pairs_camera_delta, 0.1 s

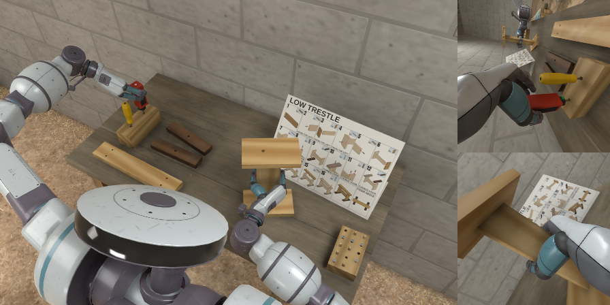R 123 57 1340, -17 -74 64, 98 -16 8, 25, tips 22 29 150, 30 82 151, 7 67 151. L -369 -240 1547, 50 4 86, -74 -49 46, 57, tips 22 -19 153, 30 -97 154, 6 -97 154. Base. Camera 1222, -4 -64 -77

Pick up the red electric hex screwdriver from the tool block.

R: position x=+0 y=+0 z=+0 rotation rx=+0.0 ry=+0.2 rz=-0.2 grip=-15 thumb thumb_x=+4 thumb_y=+43 thumb_z=-15 index index_x=+0 index_y=-17 index_z=-4 middle middle_x=+1 middle_y=-9 middle_z=-4 | L: position x=+8 y=+2 z=+15 rotation rx=+0.2 ry=-0.1 rz=-0.1 thumb thumb_x=+0 thumb_y=+1 thumb_z=+0 index index_x=+0 index_y=+0 index_z=+0 middle middle_x=+0 middle_y=+0 middle_z=+0 | base forward=+0 left=+0 turn_left=+0.0
